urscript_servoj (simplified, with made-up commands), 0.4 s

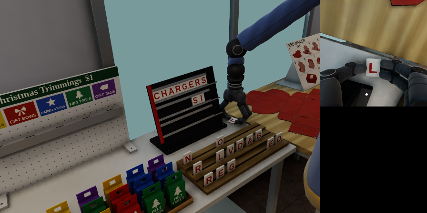R joints 87 57 -123 97 -55 -6 -56, 677 -473 -10, 0 0 -100, -100 -9 0, 30, tips 0 -28 158, 15 25 160, -15 25 160. Torso joints 846. Camera 78 490 627, 69 -58 -43, -67 -74 -9
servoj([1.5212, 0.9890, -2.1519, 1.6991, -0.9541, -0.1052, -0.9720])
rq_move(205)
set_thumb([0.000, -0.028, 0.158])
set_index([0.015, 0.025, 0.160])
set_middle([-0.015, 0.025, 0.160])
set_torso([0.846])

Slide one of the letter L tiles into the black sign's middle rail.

servoj([1.5511, 1.0064, -2.1395, 1.7279, -0.9914, -0.1005, -0.9623])
rq_move(230)
set_thumb([0.000, -0.025, 0.157])
set_index([0.015, 0.022, 0.159])
set_middle([-0.015, 0.022, 0.159])
